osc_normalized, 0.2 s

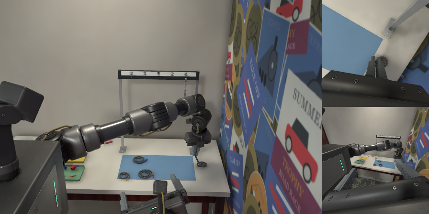R 412 -70 407, -23 97 -11, 93 25 26, 110. L 592 641 65, -6 23 -97, 96 27 0, 5. Camera 442 -674 882, -1 91 -41, 100 2 1

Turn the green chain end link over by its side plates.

[0.000, 0.000, 0.000, 0.000, 0.000, 0.000, -1.00, 0.000, -0.022, 0.020, 0.000, 0.000, 0.000, 1.00]
